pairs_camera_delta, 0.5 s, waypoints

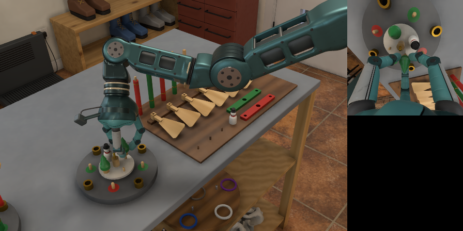R -128 82 932, 4 81 58, 8 -58 81, 20, tips 0 -19 152, 15 9 152, -16 9 152. Base. Camera 690, -5 -80 -60

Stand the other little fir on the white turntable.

position x=+1 y=+6 z=+5 rotation rx=+0.0 ry=-0.2 rz=+0.3 grip=-15 thumb thumb_x=+0 thumb_y=+13 thumb_z=-6 index index_x=-14 index_y=-12 index_z=-9 middle middle_x=+13 middle_y=-10 middle_z=-7 | base forward=+0 left=+0 turn_left=+0.0
